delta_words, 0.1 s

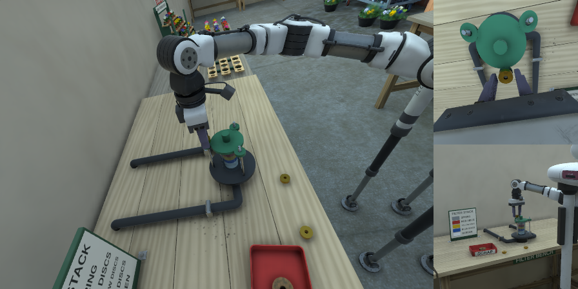R -101 352 382, -1 100 0, 15 0 -99, 37. Base. Camera 534, -13 70 70, 98 19 0

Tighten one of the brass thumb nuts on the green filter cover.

R down 1 ccw 5 close 37 B500500500
